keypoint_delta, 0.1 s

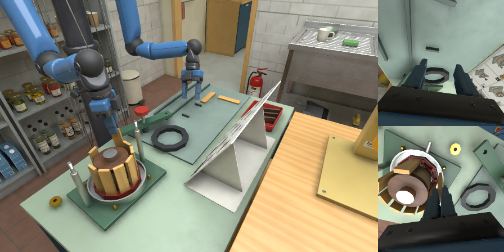R -253 442 580, 9 100 -3, 1 3 100, 9. L 5 513 919, -7 89 -46, 89 -16 -44, 58. Base. Camera 1420, -1 60 80, 100 1 0

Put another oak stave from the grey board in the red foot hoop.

R500503481499501504499501495 L531505534504521535507513543 B500500500
